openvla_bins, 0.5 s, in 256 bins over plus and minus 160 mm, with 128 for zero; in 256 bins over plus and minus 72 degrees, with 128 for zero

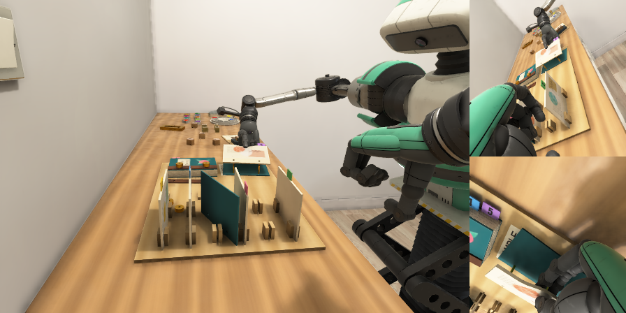R 34 -25 900, 1 36 -93, -3 93 36, 0, tips 15 38 124, 24 51 125, 5 52 125, -10 42 56, -22 42 51. L 190 57 383, -11 83 54, 30 55 -78, 23, tips 17 -20 106, 17 -73 107, 6 -43 74, -10 -40 66, -21 -39 59. Base. Camera 330, 3 -95 -32

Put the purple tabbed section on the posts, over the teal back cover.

128 132 127 135 129 128 0 128 128 128 128 128 128 129 129 129 128 129 127 128 128 128 128 128 128 128 128 128 63 128 128 128 128 128 128 128 128 128 128 128 128 128 128 128 128 128 128
